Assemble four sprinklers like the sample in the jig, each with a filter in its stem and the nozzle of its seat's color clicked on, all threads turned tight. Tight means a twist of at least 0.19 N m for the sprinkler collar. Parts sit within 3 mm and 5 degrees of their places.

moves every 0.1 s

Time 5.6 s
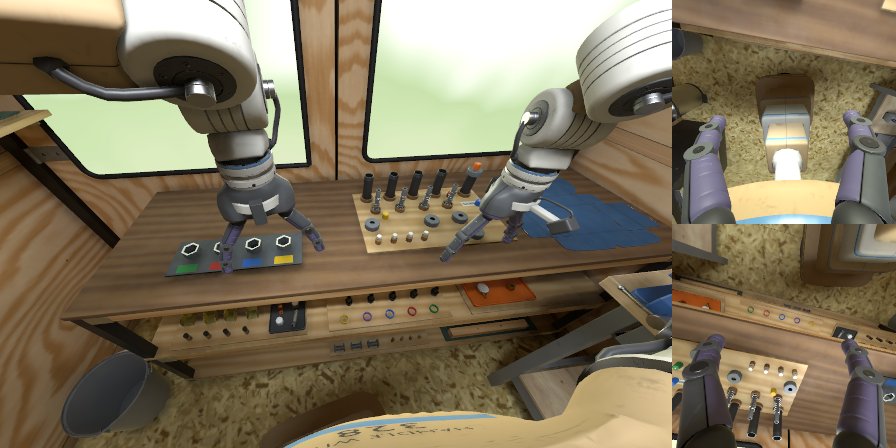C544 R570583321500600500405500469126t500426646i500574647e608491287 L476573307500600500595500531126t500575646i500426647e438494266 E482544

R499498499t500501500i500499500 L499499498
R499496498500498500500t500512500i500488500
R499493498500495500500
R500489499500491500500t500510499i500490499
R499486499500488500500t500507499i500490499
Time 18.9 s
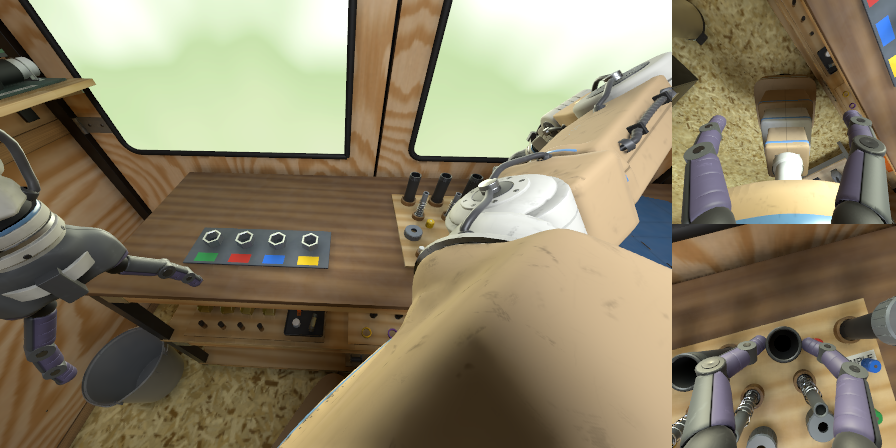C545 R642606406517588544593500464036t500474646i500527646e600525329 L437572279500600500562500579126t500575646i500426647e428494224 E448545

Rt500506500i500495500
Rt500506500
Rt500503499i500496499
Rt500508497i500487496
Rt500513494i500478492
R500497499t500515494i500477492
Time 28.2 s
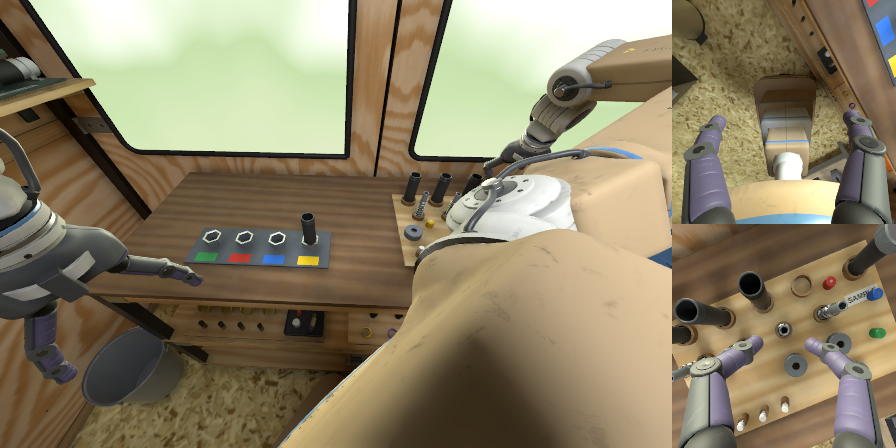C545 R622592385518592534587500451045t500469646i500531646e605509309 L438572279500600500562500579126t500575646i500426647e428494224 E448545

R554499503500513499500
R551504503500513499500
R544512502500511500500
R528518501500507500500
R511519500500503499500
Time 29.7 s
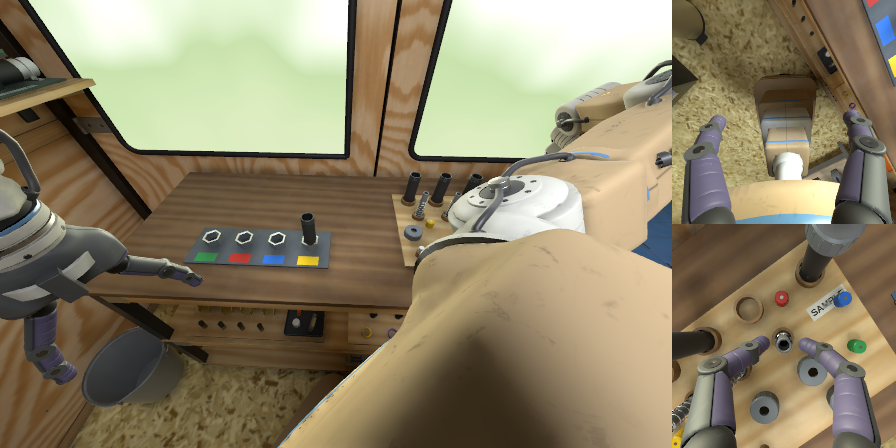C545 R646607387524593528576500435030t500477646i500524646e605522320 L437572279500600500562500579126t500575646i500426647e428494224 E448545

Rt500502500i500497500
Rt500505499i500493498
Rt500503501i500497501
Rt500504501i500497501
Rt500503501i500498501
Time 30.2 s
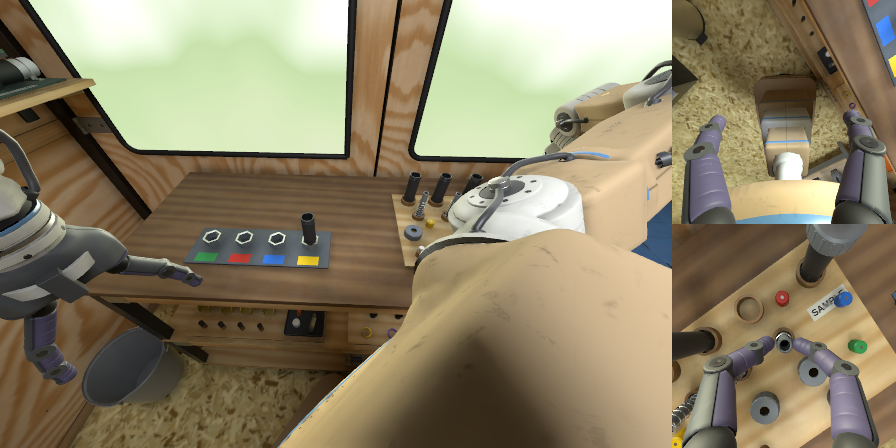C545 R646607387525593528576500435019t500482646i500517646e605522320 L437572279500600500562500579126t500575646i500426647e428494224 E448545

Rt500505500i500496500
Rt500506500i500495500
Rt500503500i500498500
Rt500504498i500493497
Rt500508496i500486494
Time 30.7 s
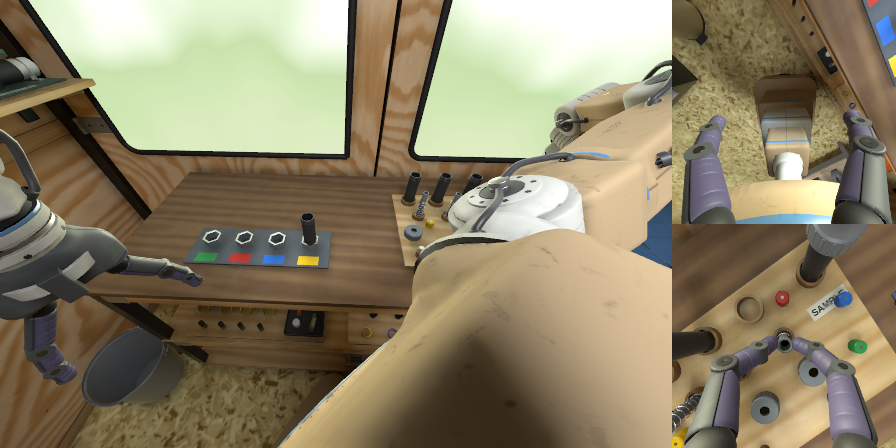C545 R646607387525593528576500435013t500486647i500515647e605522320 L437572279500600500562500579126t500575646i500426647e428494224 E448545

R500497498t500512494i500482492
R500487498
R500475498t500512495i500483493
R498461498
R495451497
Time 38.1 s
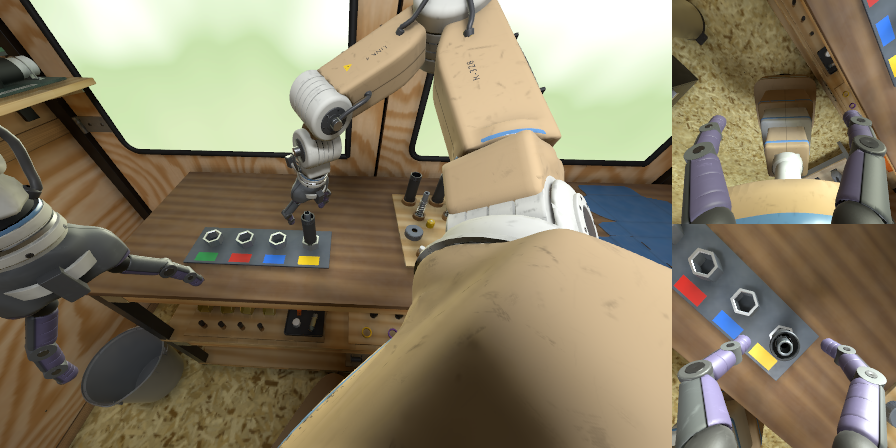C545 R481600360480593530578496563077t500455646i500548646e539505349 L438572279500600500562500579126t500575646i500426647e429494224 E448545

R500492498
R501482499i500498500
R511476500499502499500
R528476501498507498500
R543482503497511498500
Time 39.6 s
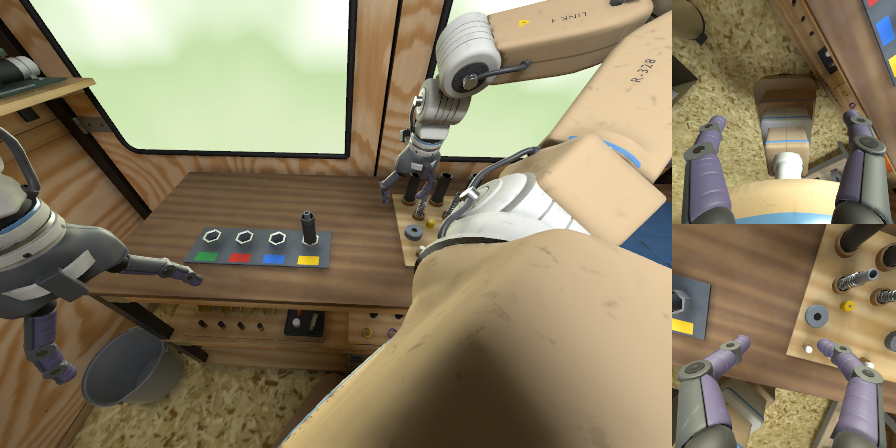C545 R546588361498598518599499516074t500455646i500545646e591502326 L438572279500600500562500579126t500575646i500426647e428494224 E448545

R557497491495513499500
R556496491495513499500
R556496491495514499500
R556496489496514499500
R554497488496513500500
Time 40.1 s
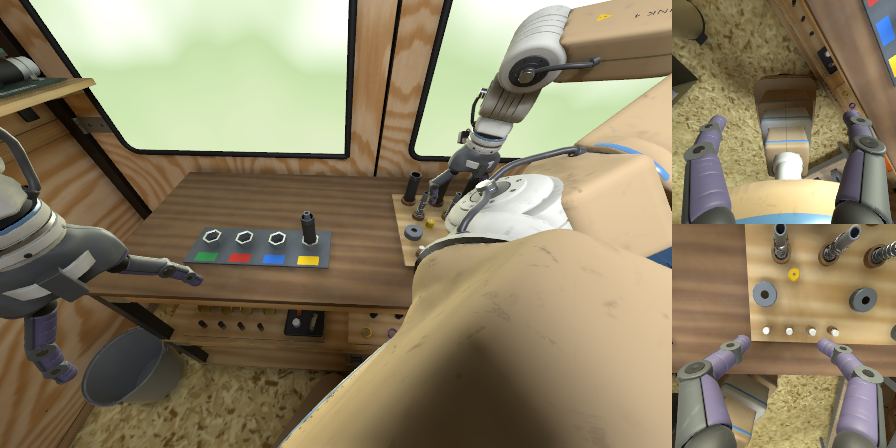C545 R575587357501600510600500492074t500455646i500545646e601501307 L438572279500600500562500579126t500575646i500426647e428494224 E448545

R555496488496513500500
R554496488496512500500
R555496487496513500500
R553496487496512501500
R546496488497511500500
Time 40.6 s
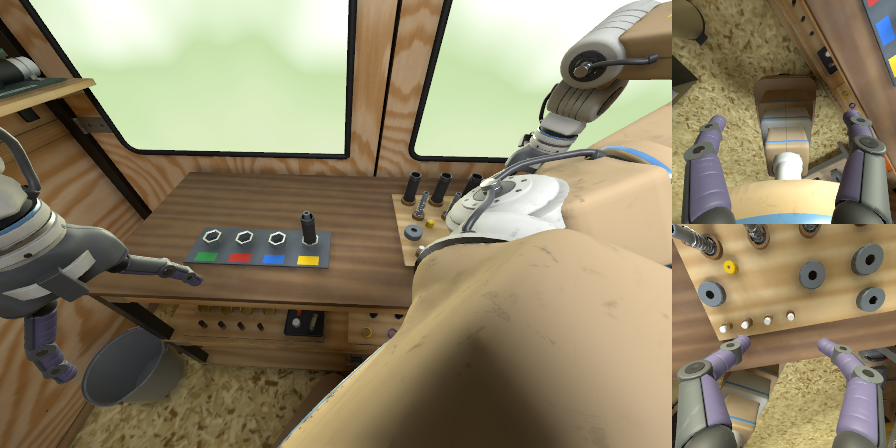C545 R603586351500600502596501470074t500455646i500545646e603500297 L438572279500600500562500579126t500575646i500426647e428494224 E448545

R535497491498508500500
R521498494498505499500
R509498496499502499500
hold
hold
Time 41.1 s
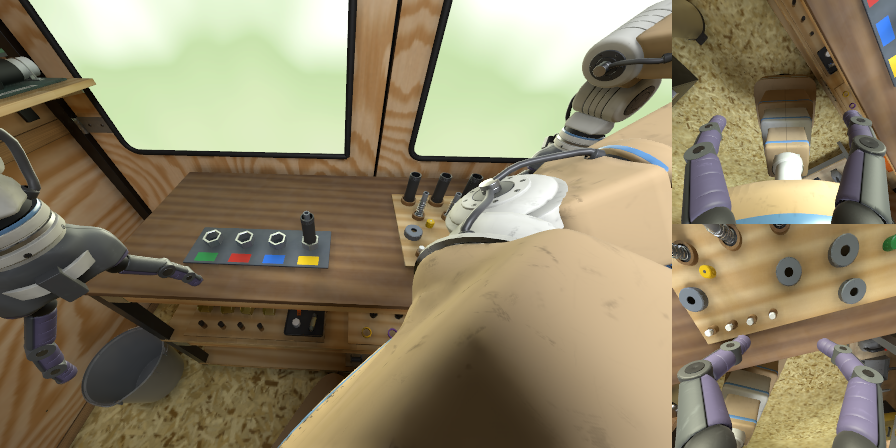C545 R610586349500600500594500465074t500455646i500545646e603500296 L437572279500600500562500579126t500575646i500426647e428494224 E448545

hold
hold
hold
R499499500
hold
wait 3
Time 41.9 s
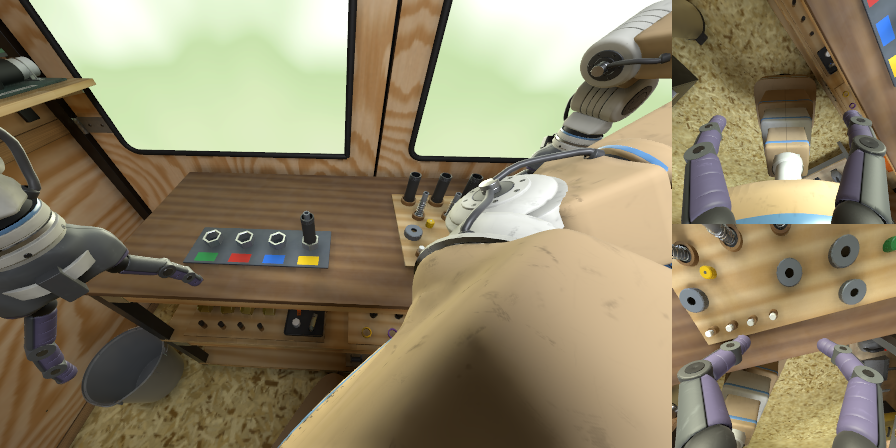C545 R610586349500600500594500465074t500455646i500545646e603500297 L438572279500600500562500579126t500575646i500426647e428494224 E448545

B495496501
B485490501
B475483500
B467477500
B461473500
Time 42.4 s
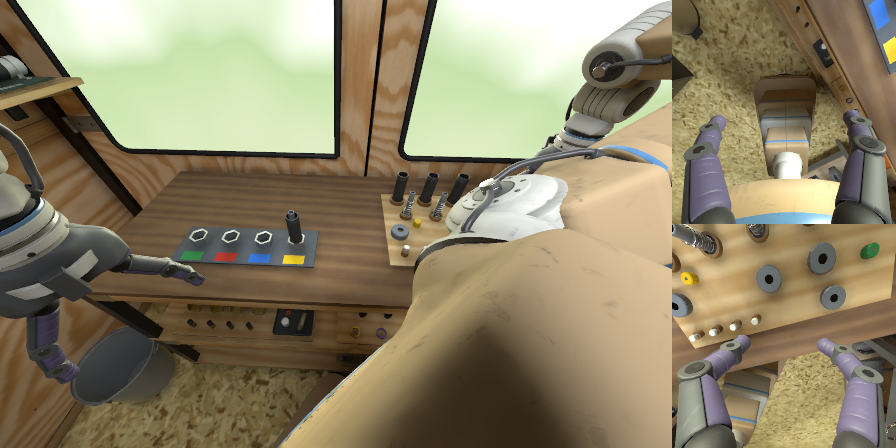C545 R611586349500600500593500464074t500455646i500545646e601500297 L438572279500600500562500579126t500575646i500426647e426494225 E448545

B458471500
B458471500
B461473500
B467477499
B475483499
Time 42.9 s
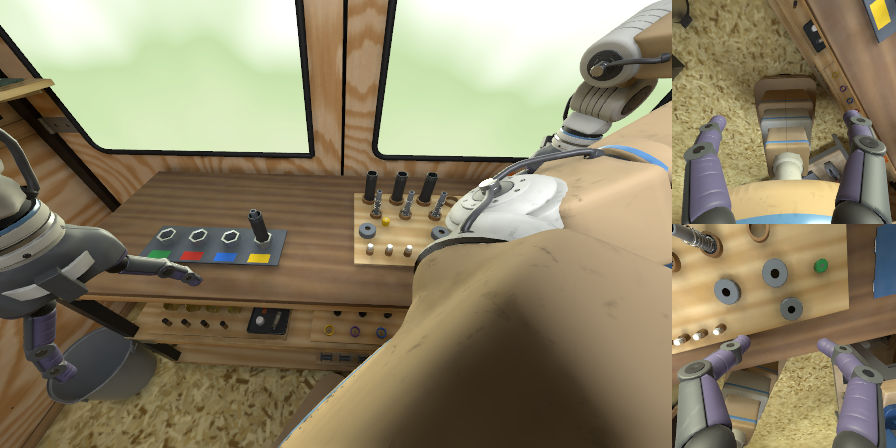C545 R609586349500600500594500465074t500455646i500545646e601500297 L437572279500600500562500579126t500575646i500426647e425494224 E448545

B485489500
hold
hold
hold
hold
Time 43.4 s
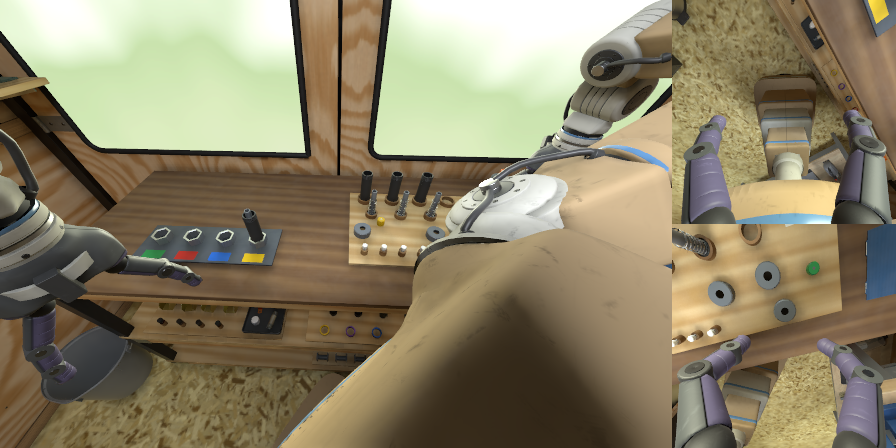C545 R610586349500600500594500465074t500455646i500545646e603500296 L437572279500600500562500579126t500575646i500426647e428494224 E448545

hold
hold
hold
hold
R500507498
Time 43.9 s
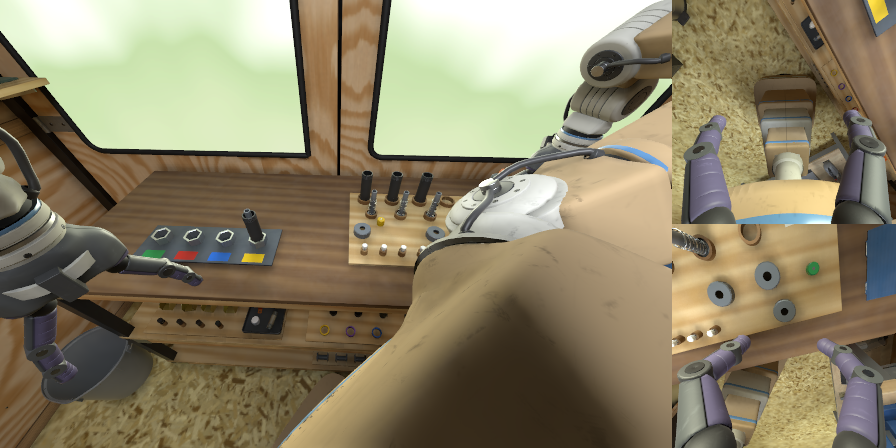C545 R610586349500600500594500465074t500455646i500545646e603500297 L437572279500600500562500579126t500575646i500426647e428494224 E448545

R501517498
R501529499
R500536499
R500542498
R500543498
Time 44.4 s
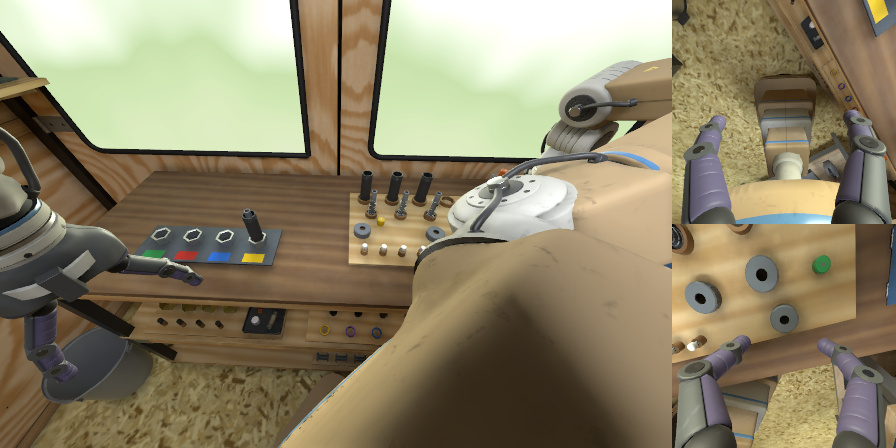C545 R610604349500600499593500465074t500455646i500545646e607508300 L438572279500600500562500579126t500575646i500426647e428494224 E448545

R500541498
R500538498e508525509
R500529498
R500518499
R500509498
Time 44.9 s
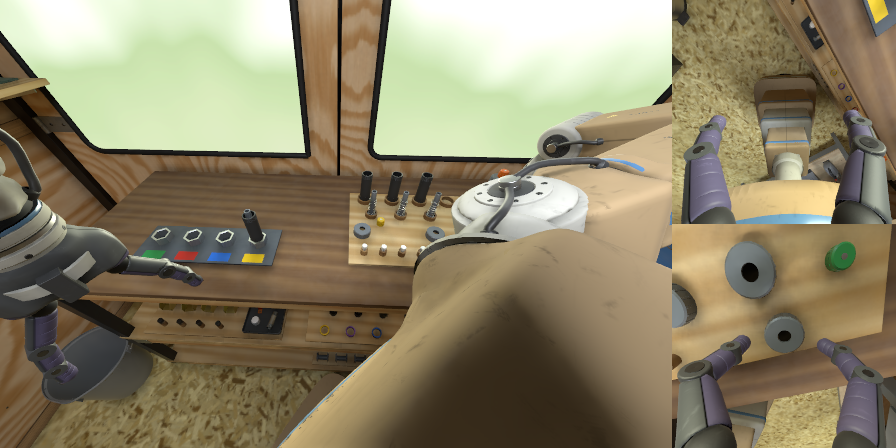C545 R610621349500600500594500465074t500455646i500545646e610519304 L437572279500600500562500579126t500575646i500426647e428494224 E448545

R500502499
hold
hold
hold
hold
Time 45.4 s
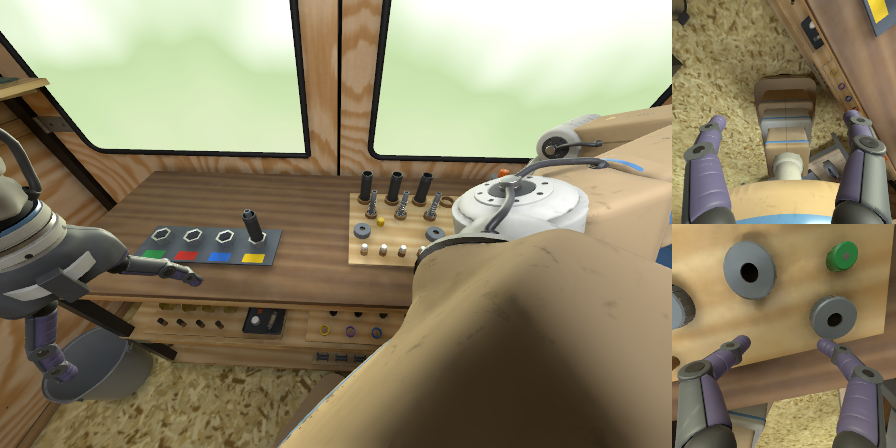C545 R610621349500600500594500465074t500455646i500545646e611519304 L437572279500600500562500579126t500575646i500426647e428494224 E448545

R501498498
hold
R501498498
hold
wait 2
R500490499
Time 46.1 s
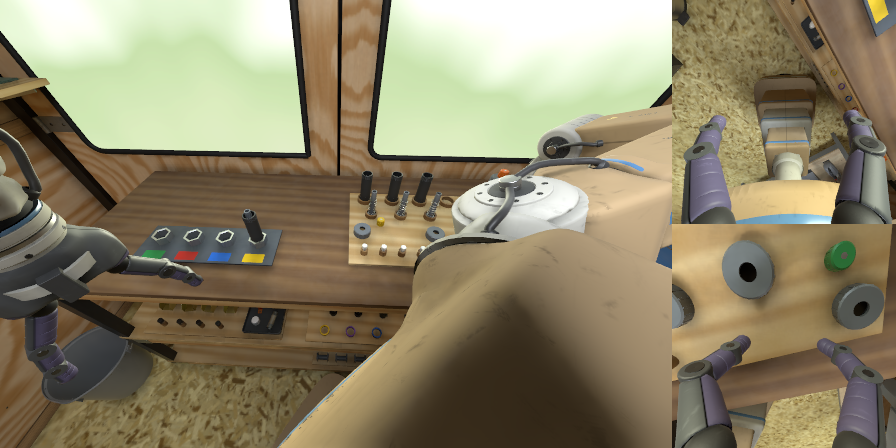C545 R610621349500600500594500465074t500455646i500545646e611519304 L437572279500600500562500579126t500575646i500426647e428494224 E448545

R500480499
R500468499
R500460500
R500455501e493480493
R500454501
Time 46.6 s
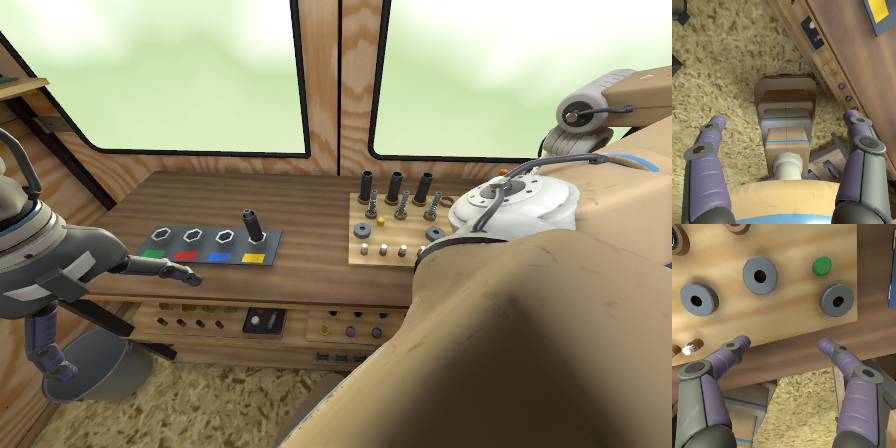C545 R610602350501600500594500465074t500455646i500545646e608510300 L437572279500600500562500579126t500575646i500426647e428494224 E448545

R500455501500501500500
R500458501
R500467500
R500478499
R500488499
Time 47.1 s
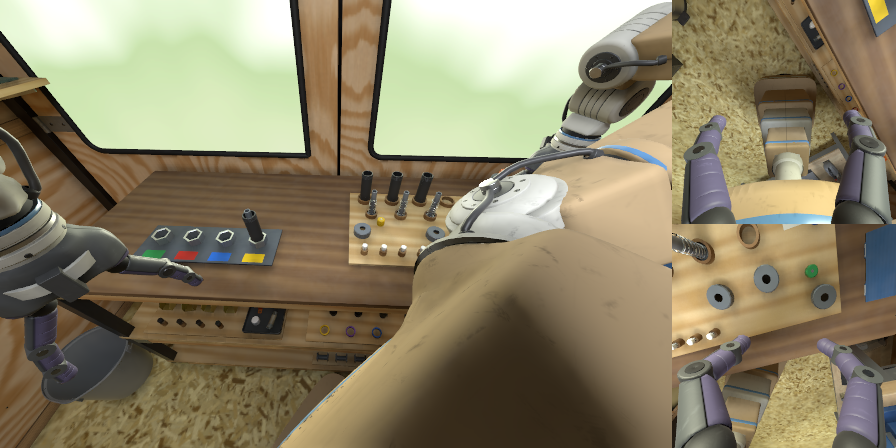C545 R610586350501600500593499464074t500455646i500545646e603500297 L438572279500600500562500579126t500575646i500426647e428494224 E448545

R500495499
hold
hold
B499499500
B493495500
R501499499 B484488500
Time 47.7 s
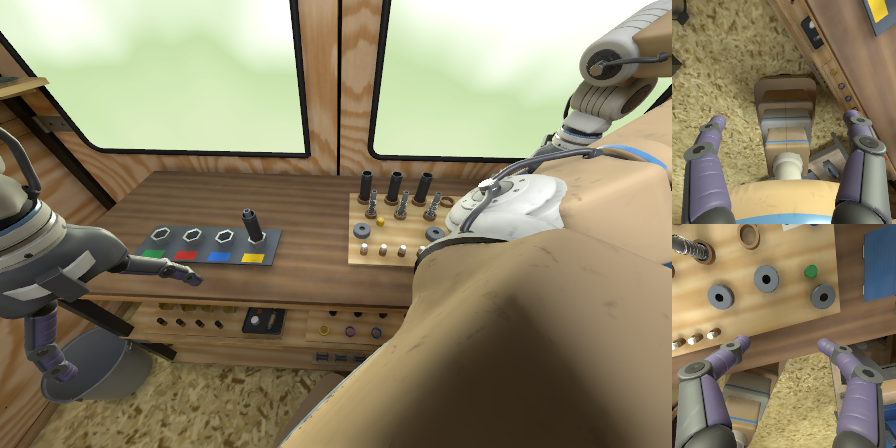C545 R611585350501600500593499464074t500455646i500545646e604500297 L438572279500600500562500579126t500575646i500426647e429494224 E448545

B474481500
B468476500
B465474500
B469477500
B476483500
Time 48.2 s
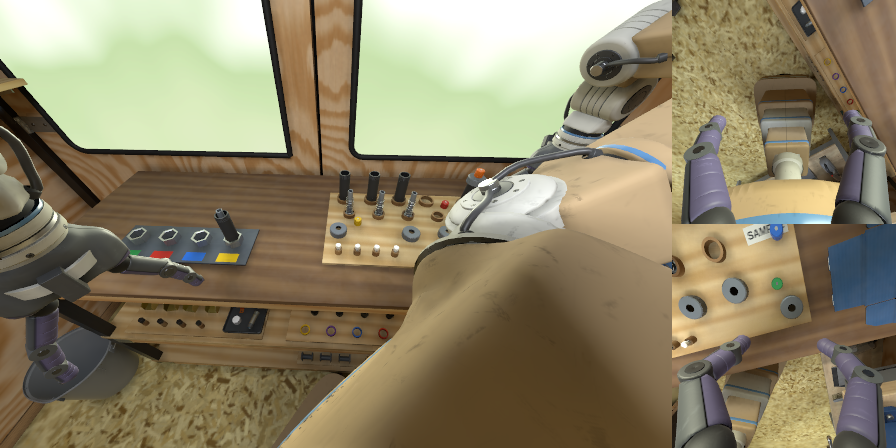C545 R610586350500600500593500464074t500455646i500545646e602500298 L437572279500600500562500579126t500575646i500426647e427494224 E448545

B487491500
hold
hold
hold
hold
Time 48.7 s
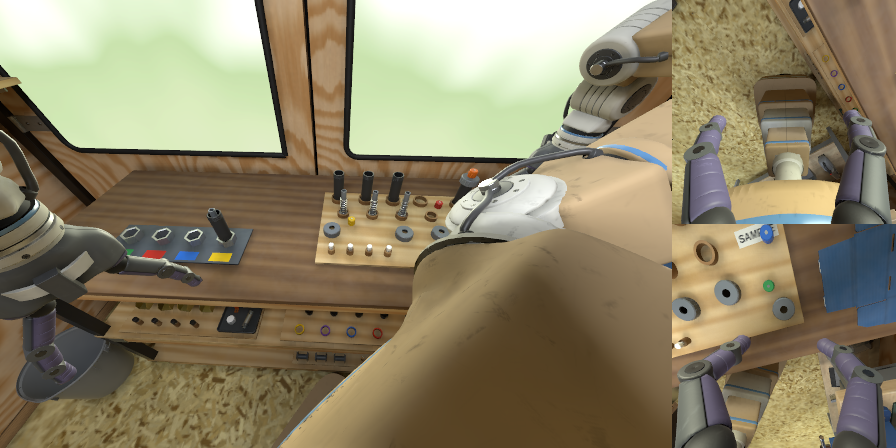C545 R610585350501600500593499464074t500455646i500545646e603500298 L437572279500600500562500579126t500575646i500426647e428494224 E448545

hold
hold
hold
R500510499
R500525499
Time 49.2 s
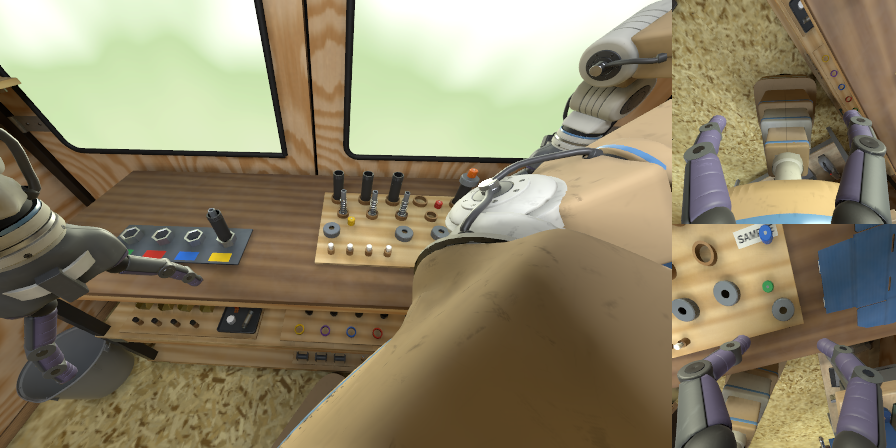C545 R611587350501600500593499464074t500455646i500545646e604501298 L437572279500600500562500579126t500575646i500426647e428494224 E448545

R500540499
R501549498
R501552498
R500550499
R499541499501499500500e508527510
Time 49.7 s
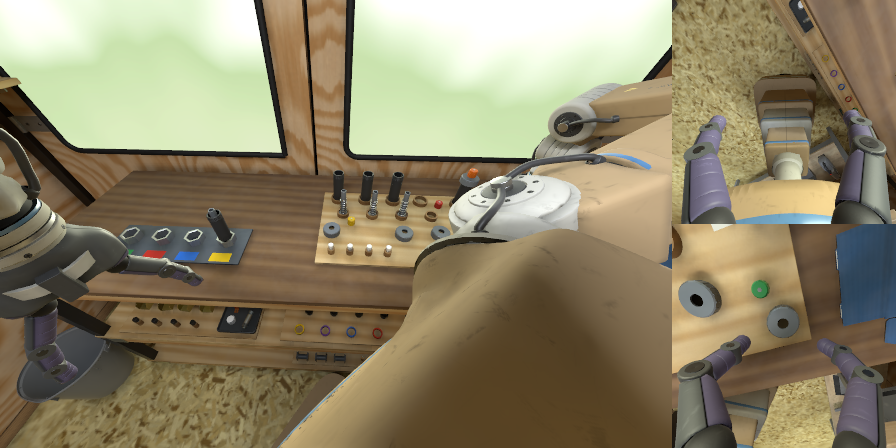C545 R610613350500600500593500464074t500455646i500545646e609514303 L437572279500600500562500579126t500575646i500426647e428494224 E448545

R500527499
R500513498
R500504498
hold
hold
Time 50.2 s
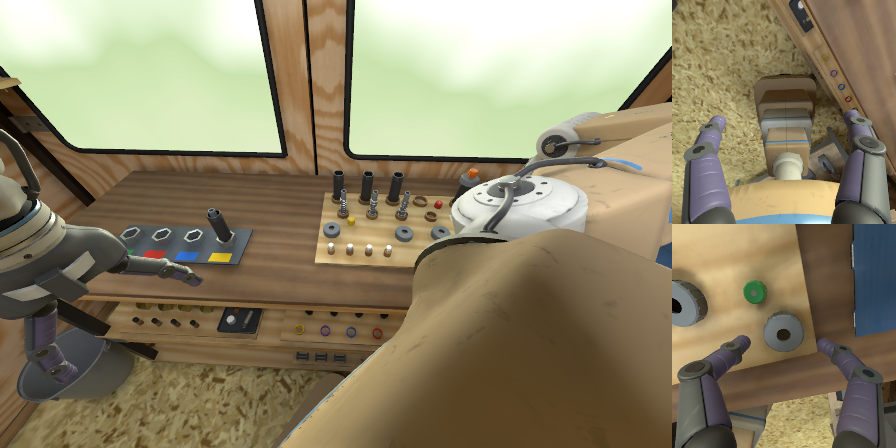C545 R610621350500600500594500465074t500455646i500545646e610519305 L437572279500600500562500579126t500575646i500426647e428494224 E448545

R500507499t500505500i500494500
R500516499500501500500
R500519499t500501500i500499500
R501517498t500504500i500493500
R500509498t500500501i500499500
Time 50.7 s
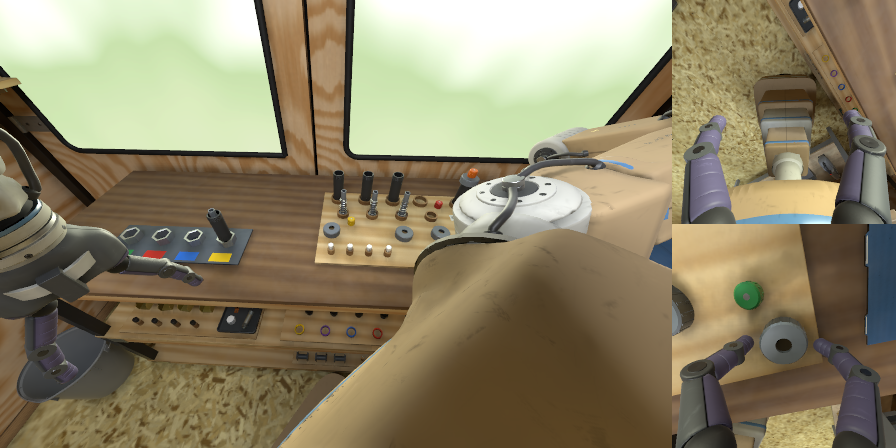C545 R610628350500600500593500464065t500458646i500541646e611523307 L437572279500600500562500579126t500575646i500426647e428494224 E448545

R500502499t500505500i500492500
Rt500500501i500501500
Rt500500499
Rt500505500i500495500
Rt500505499i500495500
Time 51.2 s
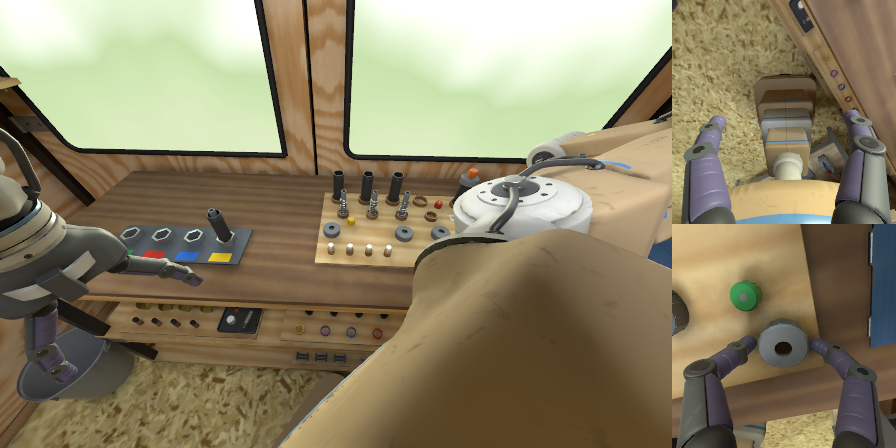C545 R610629350500600500593500464056t500463646i500536646e611524307 L437572279500600500562500579126t500575646i500426647e428494224 E448545

Rt500505500
Rt500505500i500495500
Ri500495500
Rt500502500i500496500
Rt500508498i500487497
Rt500515496i500478494
R500497499t500517495i500475492
R498488499500499500500t500518495i500474492
R494478499500497500500t500517496
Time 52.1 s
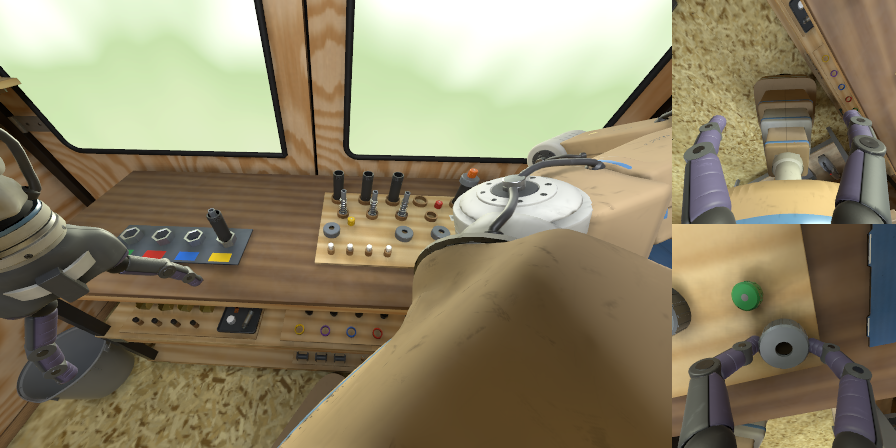C545 R610628350500600500593500464046t500468646i500531646e610523307 L437572279500600500562500579126t500575646i500426647e428494224 E448545

R479473500500492500500e497488498
R464473501500487500500e496489502
R454477502500484500500e494491508
R451480503500482500500e492492514
R450482503499481501500e492496518
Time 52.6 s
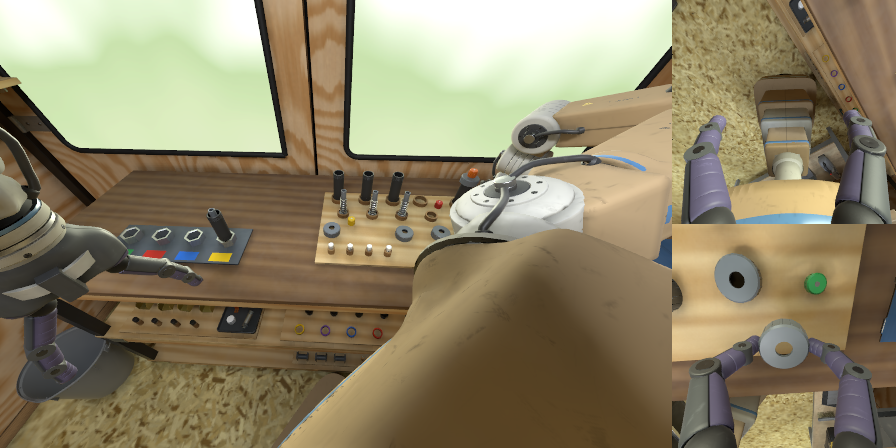C545 R592615352501600501599499487046t500468646i500531646e608516308 L437572279500600500562500579126t500575646i500426647e428494224 E448545

R450482503499481501500
R449482503499481501500
R450483503500482500500e485497528
R450483503500482500500e481495530
R449482503500481501500e476491531
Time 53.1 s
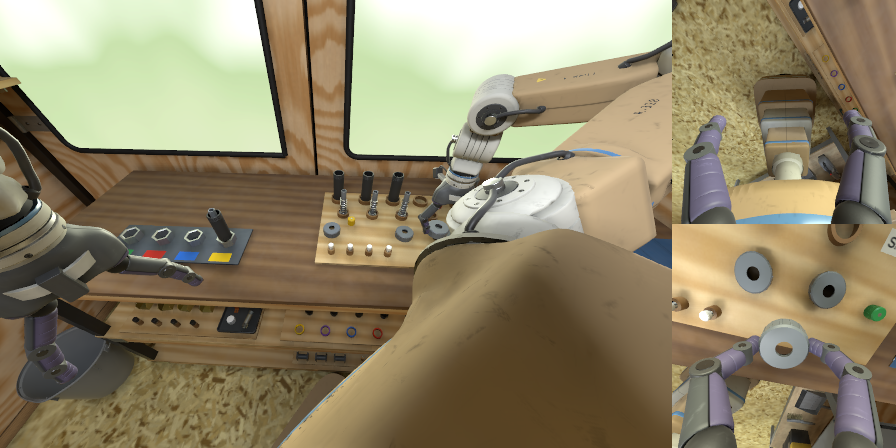C545 R566607354501600501598499520046t500468646i500531646e601514321 L438572279500600500562500579126t500575646i500426647e428494224 E448545

R449482503499481501500e472487531
R450482503500482501500e468485529
R449483503500481501500e465485527
R449482503500481501500e463490526
R449482503500481501500e461491524
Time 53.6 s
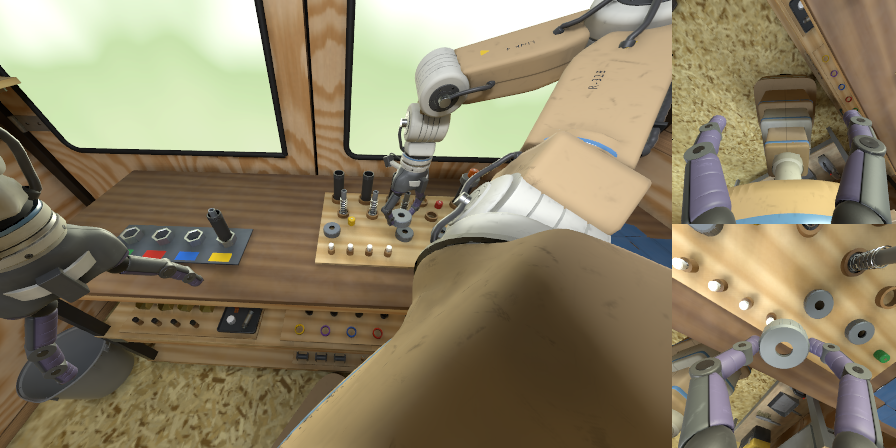C545 R540598356501600500585499552046t500468646i500531646e585507336 L438572279500600500562500579126t500575646i500426647e428494224 E448545

R449481504500481501500e457485519
R450482504500482501500
R449482503500482501500
R450482503500482501500e454483506
R453482503500482501500e458487503
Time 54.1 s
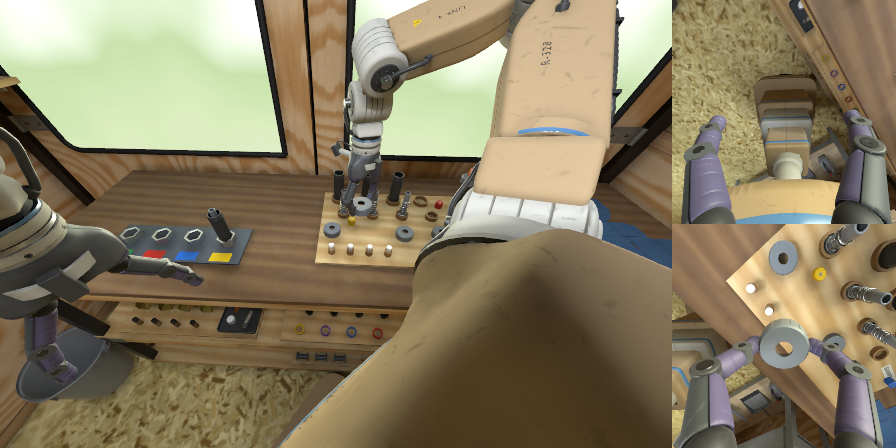C545 R514590358502600500564499577046t500468646i500531646e561497342 L438572279500600500562500579126t500575646i500426647e429494224 E448545

R462485502500486502500e466490500
R474490501500490502500
R488494500501495501500
hold
hold
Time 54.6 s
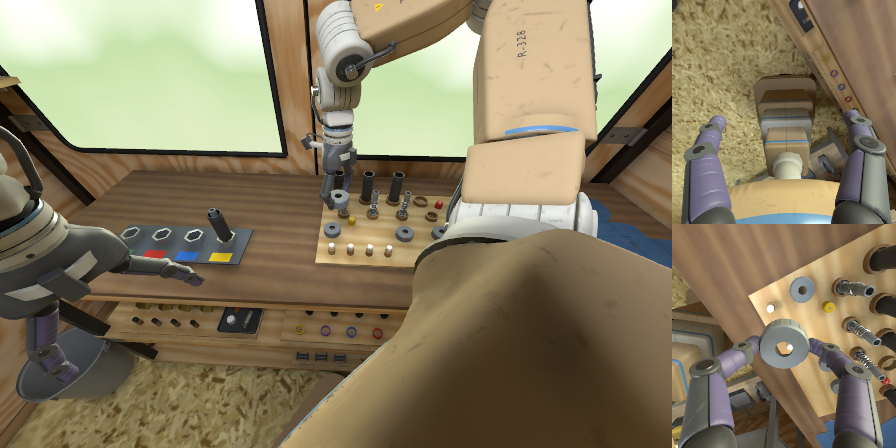C545 R502586359501600500551499586046t500468646i500531646e550493341 L438572279500600500562500579126t500575646i500426647e429494224 E448545

R500498499500500501500
hold
hold
B503502500
B509506500
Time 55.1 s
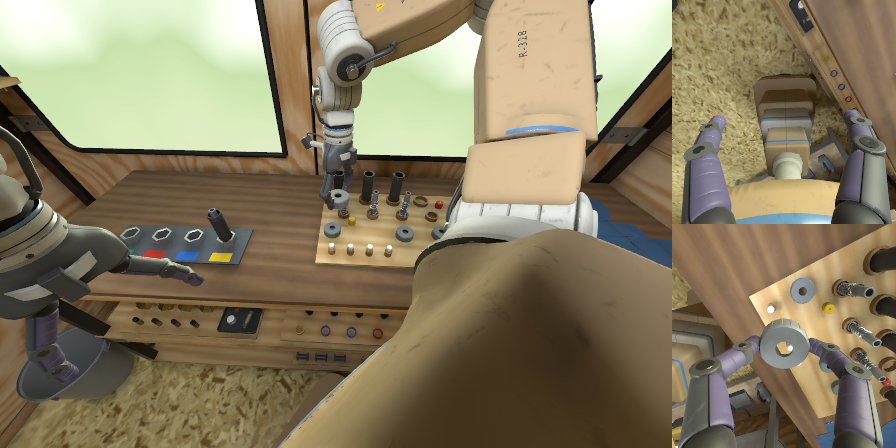C545 R502586359500600500551500586046t500468646i500531646e550494341 L438572279500600500562500579126t500575646i500426647e428494224 E448545

B515511500
B522515500
B528519500
B533523500
B537525499
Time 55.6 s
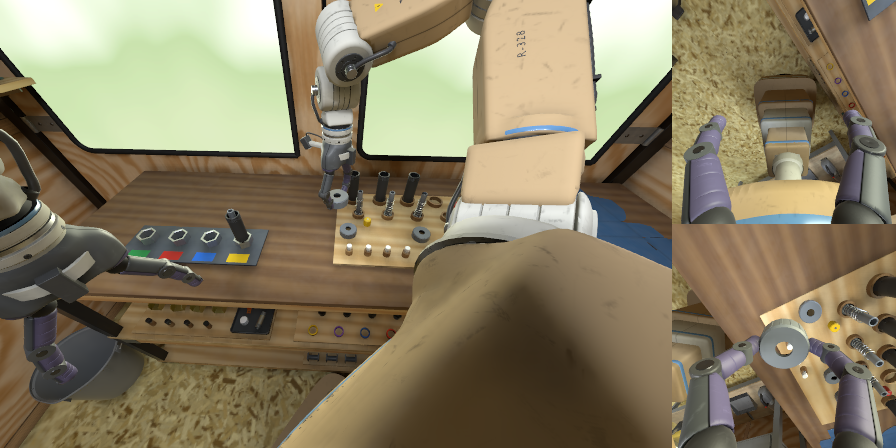C545 R502586359500600500551500586046t500468646i500531646e550494341 L438572279500600500562500579126t500575646i500426647e428494224 E448545

B542528499
B546531500
R499499499500500499500 B547532500
R500498498 B548533500
B548533500
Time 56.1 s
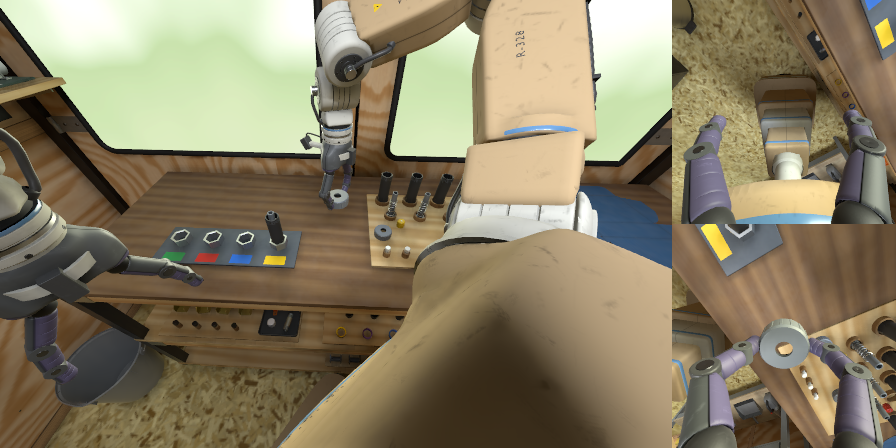C545 R502586359501600500551499586046t500468646i500531646e550493341 L438572279500600500562500579126t500575646i500426647e429494224 E448545

B548533500
B545531500
B543529500
B539527500
B535524500
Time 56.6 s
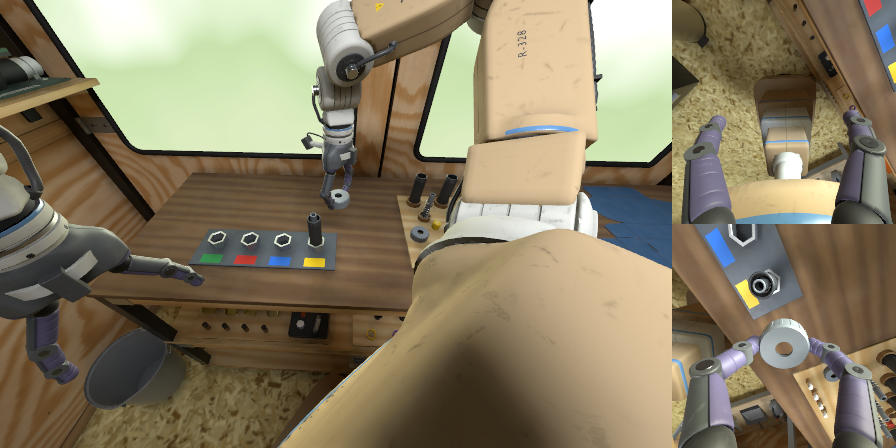C545 R503586359501600500551499586046t500468646i500531646e551493341 L438572279500600500562500579126t500575646i500426647e429494224 E448545

B530520500
B524516500
B517512500
B511508500
hold
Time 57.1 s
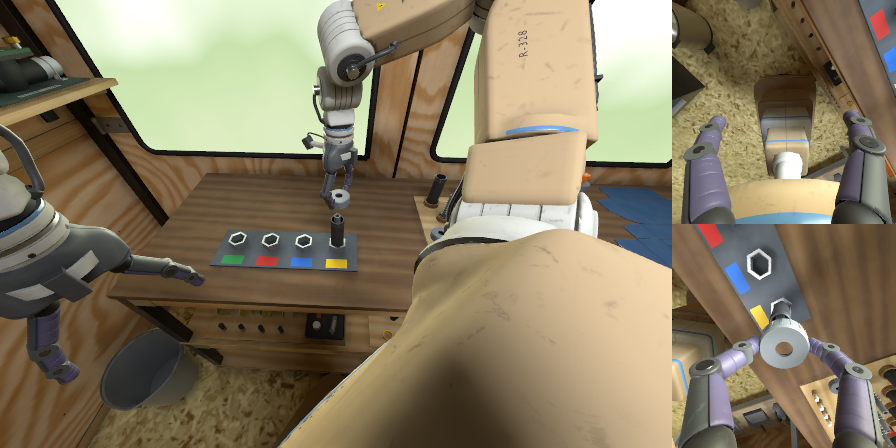C545 R503586359501600500551499586046t500468646i500531646e552494341 L439572279500600500562500579126t500575646i500426647e429494224 E448545

hold
hold
R501506497
R502513496500500501500
R502516497
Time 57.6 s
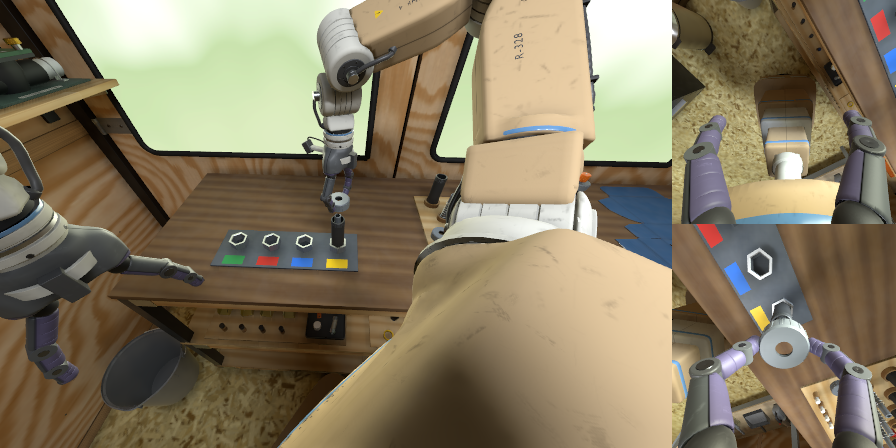C545 R503589358500600500551500586046t500468646i500531646e551495342 L438572279500600500562500579126t500575646i500426647e429494224 E448545

R502513498
R501507498
hold
R500499498
hold
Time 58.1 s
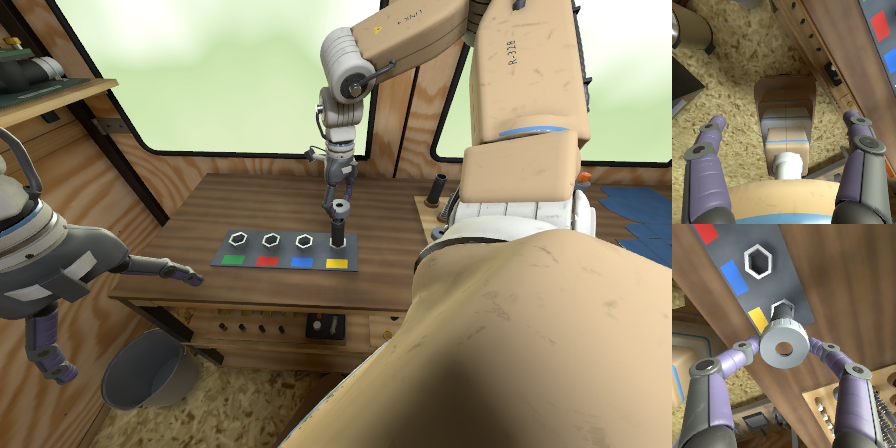C545 R503593358500600500551500586046t500468646i500531646e551497344 L438572279500600500562500579126t500575646i500426647e429494224 E448545

R500500499
R499506498
R497512498
R498514498
R499513498
